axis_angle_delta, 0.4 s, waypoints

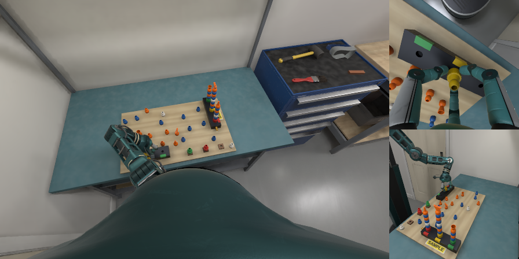R 448 229 59, -1 0 -100, -18 98 0, 27, tips 0 -22 151, 19 11 151, -19 11 151. Base. Camera 98 -3 869, 51 -3 -86, -5 -100 0

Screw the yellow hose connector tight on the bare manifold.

position: -0.1 0.0 0.0; rotation: 0.00 0.00 1.00 48.7; gripper: 2.5; thumb: 0.0 0.1 0.0; index: -0.1 0.0 0.0; middle: 0.2 -0.2 0.0
base: 0.0 0.0 0.0
